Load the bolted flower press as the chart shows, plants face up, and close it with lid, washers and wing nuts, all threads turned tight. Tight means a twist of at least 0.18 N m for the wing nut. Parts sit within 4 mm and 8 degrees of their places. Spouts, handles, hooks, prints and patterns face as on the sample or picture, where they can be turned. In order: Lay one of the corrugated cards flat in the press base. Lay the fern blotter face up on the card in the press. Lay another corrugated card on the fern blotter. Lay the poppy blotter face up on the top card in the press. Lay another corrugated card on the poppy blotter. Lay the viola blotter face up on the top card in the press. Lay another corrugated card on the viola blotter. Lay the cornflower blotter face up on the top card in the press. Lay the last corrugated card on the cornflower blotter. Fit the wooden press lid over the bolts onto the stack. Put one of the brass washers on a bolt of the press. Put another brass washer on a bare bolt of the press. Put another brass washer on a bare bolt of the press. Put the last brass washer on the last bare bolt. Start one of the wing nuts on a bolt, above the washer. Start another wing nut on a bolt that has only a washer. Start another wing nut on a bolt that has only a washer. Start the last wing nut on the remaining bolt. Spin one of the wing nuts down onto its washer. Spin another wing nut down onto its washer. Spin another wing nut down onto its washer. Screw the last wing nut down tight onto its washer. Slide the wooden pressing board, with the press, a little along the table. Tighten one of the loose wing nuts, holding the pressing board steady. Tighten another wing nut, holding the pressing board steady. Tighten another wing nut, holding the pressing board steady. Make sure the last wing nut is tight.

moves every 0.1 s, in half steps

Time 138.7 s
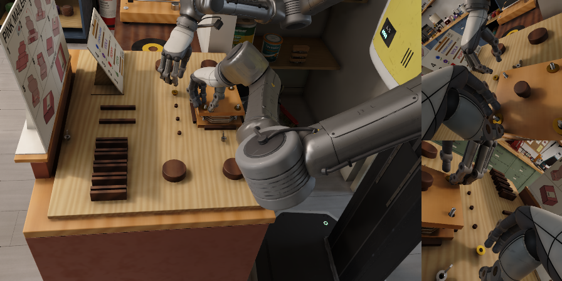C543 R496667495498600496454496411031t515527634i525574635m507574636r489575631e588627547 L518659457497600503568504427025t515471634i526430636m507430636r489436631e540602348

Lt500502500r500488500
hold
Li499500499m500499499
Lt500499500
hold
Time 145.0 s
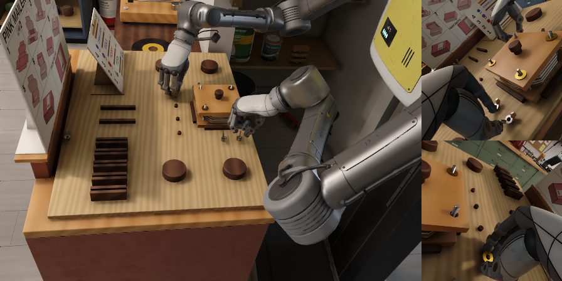C543 R495674489498600496455496411013t516534634i525564635m507562636r489556631e587630541 L543667440492600502597508478006t516465634i517433635m507453580r489456571e556623346

Rt501510498i499495499
R503484497
R503458497
R521434491
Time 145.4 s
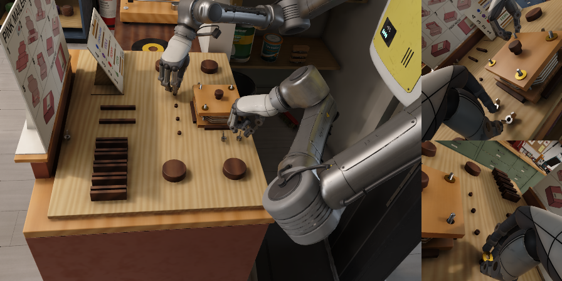C543 R495669489498600496455496411012t516535635i525564636m507562636r489556631e586629543 L543667440493600502597508478006t516465634i517433635m507453580r489456571e556623346

R549422478
R570426468
R576436466
R565460472
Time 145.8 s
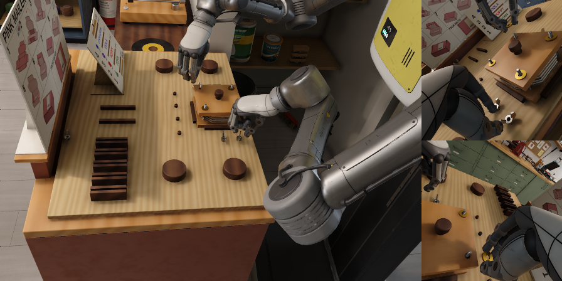C543 R509654483497600496455496411012t516535635i525564636m507562636r489556631e593627548 L543667440492600502597508478006t516465634i517433635m507453580r489456571e556623346

R543486480e524512498
R524500488e513512494
hold
R505498496500500500500t501509498m499495498
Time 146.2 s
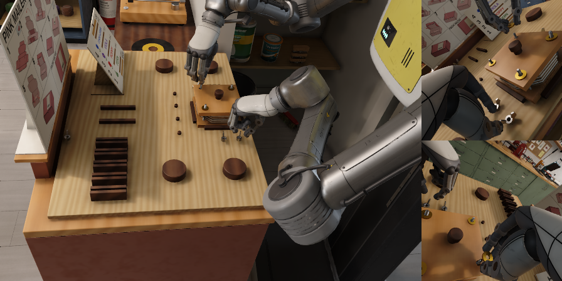C543 R514654481498600496455496411012t516535635i525564636m507562636r489556631e596629548 L543667440492600502597508478006t516465634i517433635m507453580r489456571e556623346

R503498497
hold
R500504497 L502506499
R499512496t500509497m500496498 L502516499
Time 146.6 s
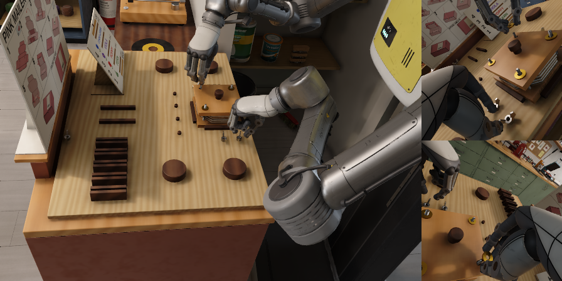C543 R514655481498600496455496411012t516534635i525564636m506561636r489556631e596629548 L543668440492600502597508478006t516465634i517433635m507453580r489456571e556623346

R501518494t500509497 L500522497
R502516496t500509497 L500524497
R502514499t500509498 L502520499
R502512499t500509498 L502512499
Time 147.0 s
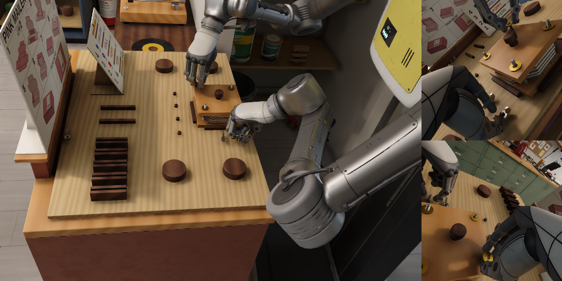C543 R514658481498600496455496411012t516534634i525564636m506561636r489556631e597630547 L543673440492600502597508478006t516465634i517433635m507453580r489456571e558625346

Rt500509498 L502506499e496494501
R503500497t500509497 Le494494499
Rt500509497
Rt500509497
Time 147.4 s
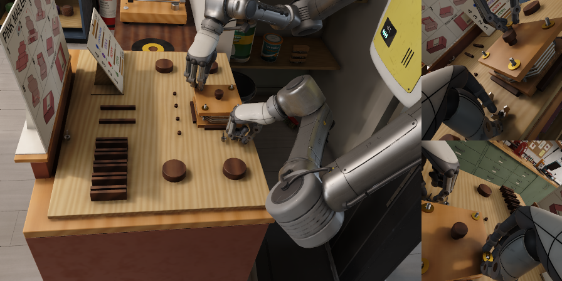C543 R514659481498600496455496411012t516534634i525564636m506561636r489556631e598631546 L543674440492600502597508478006t516465634i517433635m507453580r489456571e557624346

R502498499t500508498 Li499498500
Rt500504499i500498499m500498499 Lt501497500i500501500
Rt500500501i500501500m500501500 Lt501496500i500503500
Rt500499500r500501500 Lt501496500
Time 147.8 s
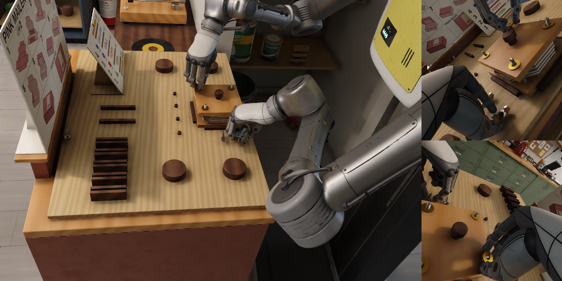C543 R514659481498600496455496411015t516533635i525565636m506562636r489556631e598631546 L543674440492600502597508478002t516462634i517435635m507453580r489456571e557624346

Ri500501500m500501500 Lt501496500i500503500
Rt500499499i500501500m500501500r500502500 Li500503500
Ri500502500m500502500r500502500 Lt500497500
Rt499495500i500505500m500505500r500506500 Lt500497500i500503500
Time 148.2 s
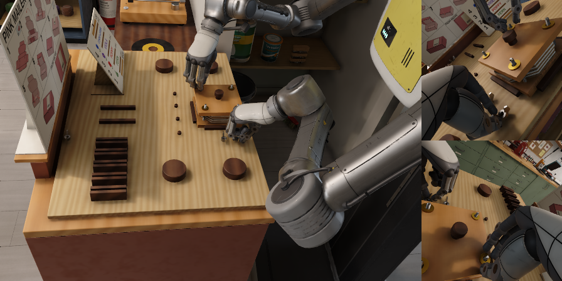C543 R514659481498600496455496411018t515532634i525567636m506564636r489559631e598631546 L543674440492600502597508478000t517459634i517438635m507453580r489456571e557624346

Rt499494500i500507500m500510500r500512500 Lt500497500i500503500
Rt499496500m500508499r500512500 Lt500497500i500503500
Rt500499500r500509500 Lt500497500i500504500
Rt500501500 Lt500496499i501504499
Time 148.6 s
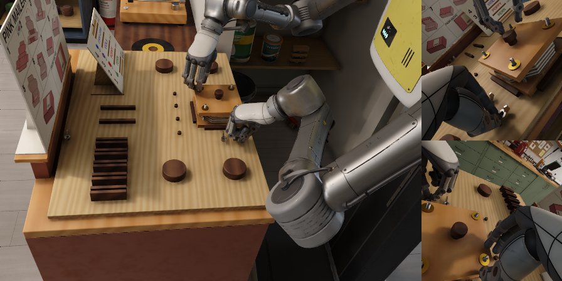C543 R514659481498600496455496411030t515527634i525573636m506572635r489571631e598631546 L543674440492600502597508478000t517457635i517440636m507453580r489456571e557624346

Rr500502500 L502500499t501489496i502511496m500500497r500500497
Rt500501500i500499499 Lt502482492i503517492
Lt502482492i503517492m500500496r500500497
R502482499 Lt502481492i504518492m500500497r500500497
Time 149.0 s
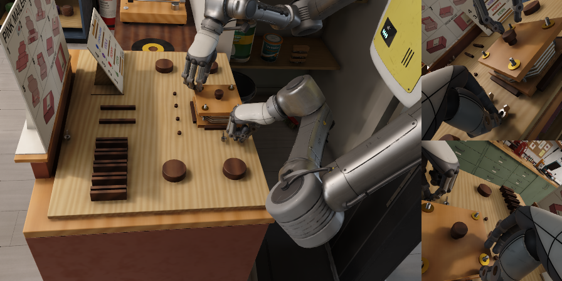C543 R514659481498600496455496411028t515528634i525572635m506573635r489573631e598631546 L543674440492600502597508478000t518455633i518441635m507453576r489456568e557624346

R502458499 Lt501482493i503518493m500500497r500500497
R495448525500510500500 L503484497t502482493i501518492m500500497r500500497
R486454564502528499500 L503464497t502483493i498518492m500500497r500499497
R480464592503540497500e518484524 L502442506500508500500t502482493m500500497r500499497
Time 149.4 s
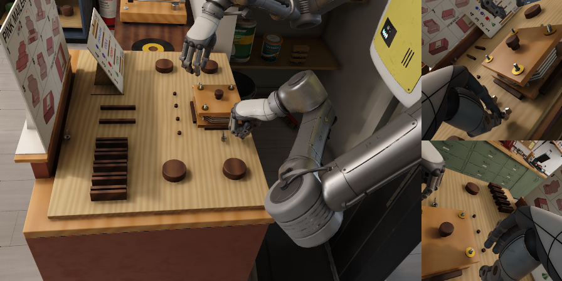C543 R511649490498600497443496418028t515528634i525572635m506573635r489573631e597627550 L543669440493600502597508477000t518455634i520441635m507453573r489456564e557624346

R476472603503542497500e519486520 L501424517498518501500e464462509
R475480601503542497500e515486518 L497426534498532501500t503482493m500500497r500499497e451446512
R477482594503540497500e511488517 L491442552500546500500e446436513
R481484578503534497500 L487458560502554499500e449434511
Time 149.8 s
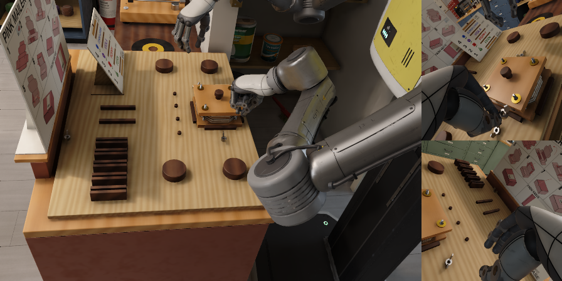C543 R505645511500600499421499439028t515528634i525572635m506573635r489573631e601624555 L541655449493600503587508451000t518455634i518442635m507453570r489455561e547613349

R488488554504524499500 L486468558502554499500t502482492m500499498r500499499e456436510
R495492528503512500500 L489484543502542499500
L495504525502524499500
L499512508503512500500
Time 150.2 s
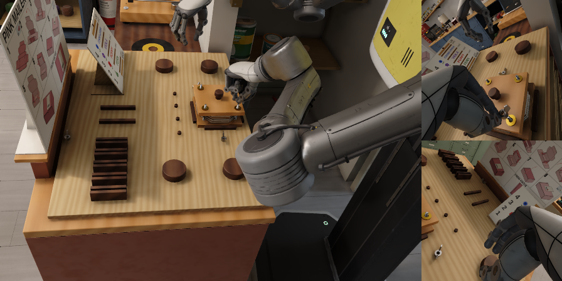C543 R503644517500600500416500445028t515528634i525572635m506573635r489573631e602623556 L539653458494600504572507431000t518455634i518442635m507452568r489454560e541604351

R503498497 L501508502
hold
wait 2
Rt500499500i500503501m500499500
Rt498490502i498514503m499490493r500494497
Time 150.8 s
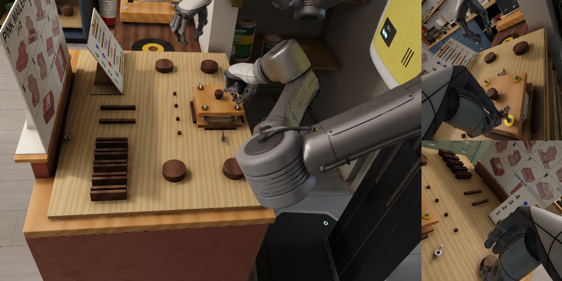C543 R504644517500600500416500445029t515528634i525573635m506573635r489573631e602623556 L539654458494600506571508430000t518455634i518442635m507452568r489454560e541604350

Rt496476502i495526502m499477474r499476481
Rt495468499i494531499m500477457r500472462
Rt496473497i494524497m501488462r501480449
Rt498484497i496514497m501497475r501494463
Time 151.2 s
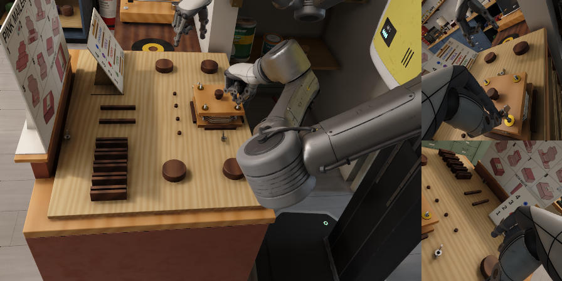C543 R504644517500600500416500445064t510497635i519607636m506547593r489543591e602623556 L539654458494600506571508430000t518455634i518442635m507452568r489454560e541604350

Ri497505498m501498491r500500485
Rm500500494r500501494
hold
L503498497498500501500
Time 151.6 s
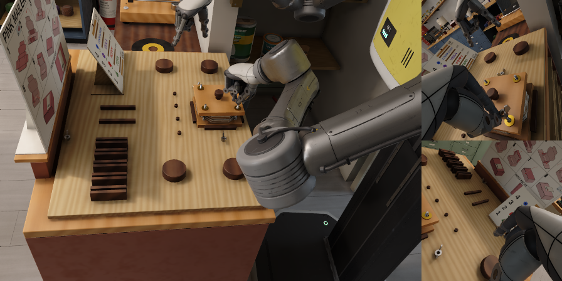C543 R504644517500600500416500445071t509490633i516608635m506547582r489543573e602623556 L539654458494600506571508430000t518455634i518442635m507452568r489454560e541604350

L505498496497500505500
L505502496497500505500
L503506497
L503508497
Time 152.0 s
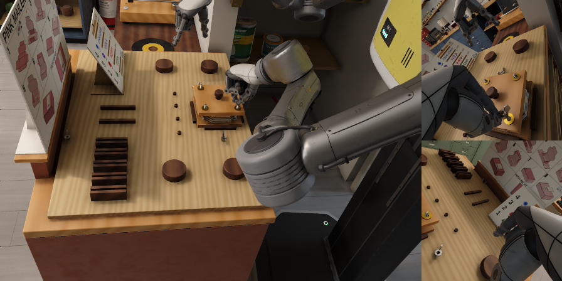C543 R504644517500600500416500445072t509490633i516608636m506547581r489544571e602623556 L539655458492600504571508430000t518455634i518442635m507452568r489454560e541605351

L503510497
L502510496
L500508497
L502506499
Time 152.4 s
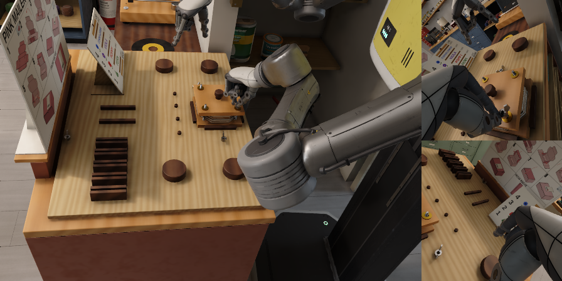C543 R504644517500600500416500445072t509490633i516608636m506547581r489544571e602623556 L539657458492600504571508430000t518455633i518442635m507452568r489454560e542606351

hold
hold
Rt500503501i500501500 L503498497t502487495i502514494
Rt501507501i500498500 Lt501495499i501505499
Rt502510501i500494500 Lt500501500i501500500
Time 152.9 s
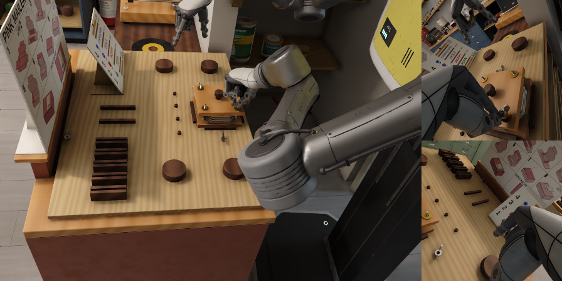C543 R503644517500600500416500445070t509492634i516608636m506547581r489544571e602623556 L539658458492600504571508430000t518455634i518441635m507452568r489454560e542606351

Rt502510500i500491500 Li500499500
Rt502509499i500490499 Lt500501499
Rt502509500i500490500 Li500500499
Rt502509500i500490500 Lt500503500i500498499
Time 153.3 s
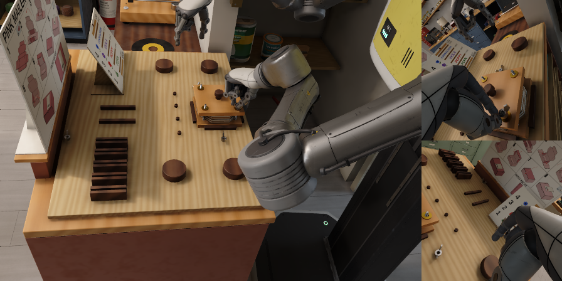C543 R504644517500600500416500445051t511505634i516596635m506547581r489544571e602623556 L539658458492600504571508430000t517457633i518439635m507452568r489454560e542606351

Rt502510500i500490500 Lt499507501i499494500m500500502r500501503
Rt502510500i500490500 Lt499507501i499493500m500500505r500501506
Rt502510500i500490500 Li499496501m500501504r500501507
Rt501508500i500489500 Lt500503500m500501507r500501506
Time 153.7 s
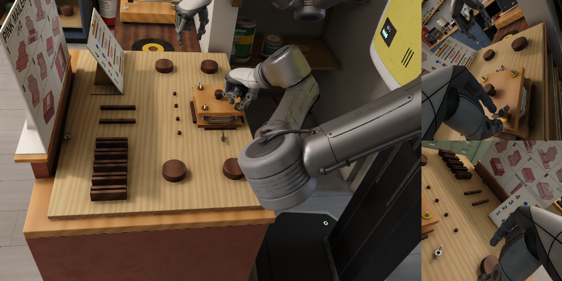C543 R504644517500600500416500445032t513517634i516583636m506547581r489544571e602623556 L539658458492600504571508430005t516463634i517433635m507452571r489455564e542606351

Rt501507500i500489500 Lm500500505r500501505
Rt501507500i500489500 Lm499499504r500501504
Rt502509500i500494500 Lm499500502
Rt501509500i500495499 Lm500500502
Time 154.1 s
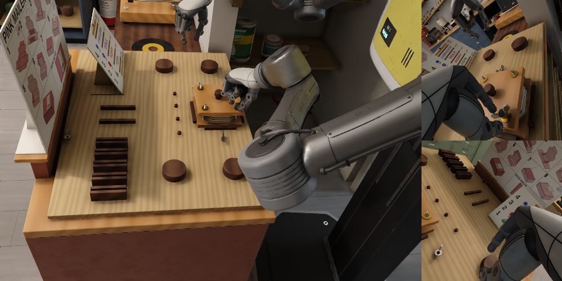C543 R504644517500600500416500445014t515528634i517569636m506547580r489544571e602623556 L539658458492600504571508430007t516465634i517433636m506452577r489456571e542606351

Rt500503499i501493498m500500499r500500499 Lm500500502
Rt500499500i500498500m501500500r501500500 Lm500500502
Rt500501501m501500500
Rm500500501
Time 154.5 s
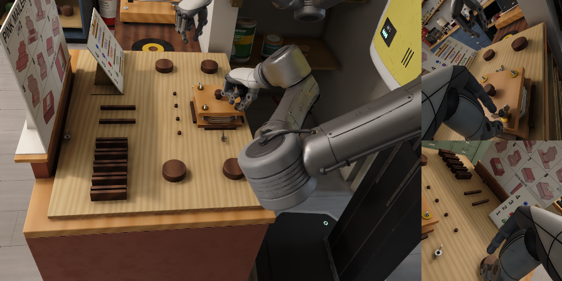C543 R504644517500600500416500445010t515531634i517566635m507547580r490544571e602623556 L539658458492600504571508430006t516465634i517433636m507453580r489456571e542606351

Rt500502499i500498499m499500500r499500500
R503498497500504500500t501502500i500501500r499500500 L502494499
R505504496501512502500 L502474499e488482505
R507510496501522502500i499502500 L501456489500494500500e484474500
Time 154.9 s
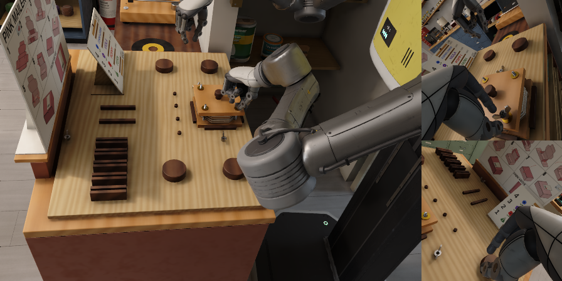C543 R504645517500600500414500449007t516534634i517566635m506547580r489543571e603624555 L539656458492600504571508430006t516465634i517433636m507453580r489456571e541605351

R512518495500538503500 L499464452500474500500e503496479
R515524493501550504500 L498484413500450500500e527526457
R517528489501554504500 L497502393502438499500e540542448
R518528490501556504500i500500501 L496512389502436499500e546546449
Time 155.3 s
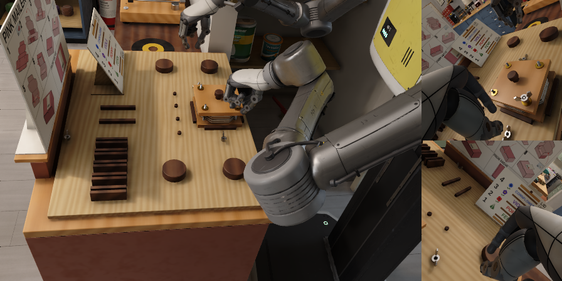C543 R506649517498600500403498475007t516534635i517566635m506547580r489543571e609634547 L538651445492600502586508450006t516465634i517433636m507453580r489456571e546608343

R515530493501556504500 L496516389500436500500e548544452
R515532493503556503500 L497516390500436500500e551540455
R515530493503556503500 L497516396500438500500e551536458
R516530492503554503500 L496514402498442501500e547532463
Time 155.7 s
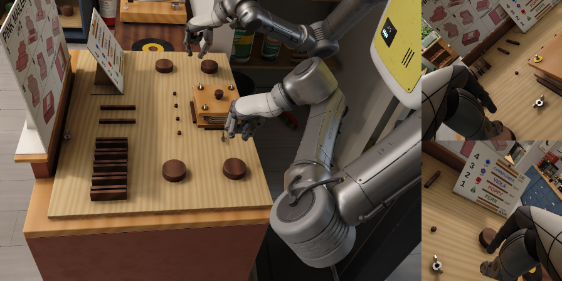C543 R509657515495600502403495522007t516534635i517566636m506547580r489543571e613644531 L538654419492600500600508500006t516465634i517433636m507453580r489456571e557617332

R515528493501550502500 L498510426498456501500e537522472
R513524494501546502500 L500508450497470500500e524514482
R509518495501534502500 L501504476497484500500e511508494
R507512496501522502500
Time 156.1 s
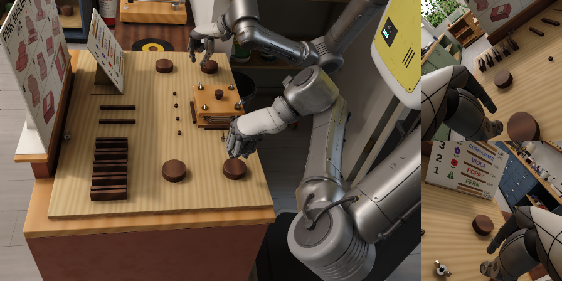C543 R511662514494600504415493552006t516534635i517566636m506547580r489543571e614650518 L538656407493600498597508524006t516465634i517433636m507453580r489456571e563621328

R504506499501512502500 L502498499
hold
hold
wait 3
R501498502 L501500502
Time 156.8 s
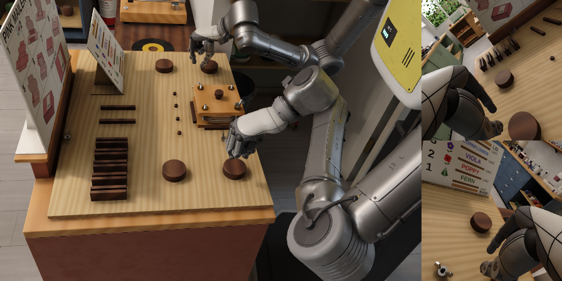C543 R512663514494600505418492556006t516534635i517566636m506547580r489543571e614651516 L538656407492600497597508524006t516465634i517433636m507453580r489456571e563621328

hold
hold
L503498500
R502498499
R502498496
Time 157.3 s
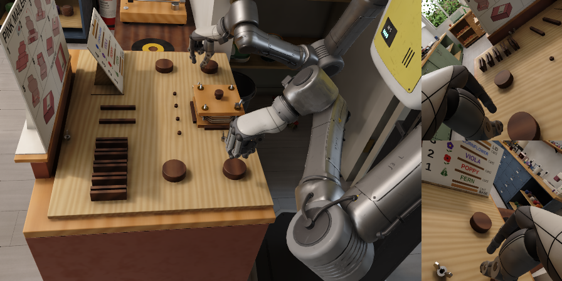C543 R512663514494600505418492556006t516534635i517566636m506547580r489543571e614650516 L538656408492600497597508524006t516465634i517433636m507453580r489456571e563621328

R505496481
R508496462
R509502445
R507510440
